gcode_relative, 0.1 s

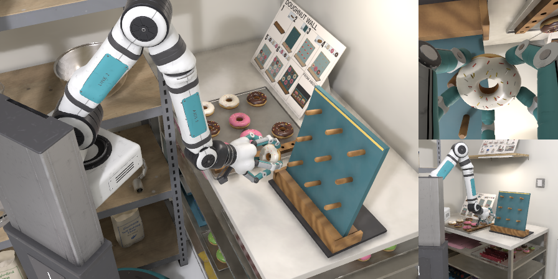R 414 -370 131, 78 -41 -48, 59 22 77, 72, tips 0 -44 146, 42 -14 146, 26 36 147, -26 36 146, -42 -14 147. Base. Camera -563 -835 1146, 62 43 -66, 54 -84 -3

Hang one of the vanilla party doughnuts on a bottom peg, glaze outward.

G91 G1 X-9.6 Y-9.6 Z1.0 A-1.2 B-2.8 C-0.5 S57.4
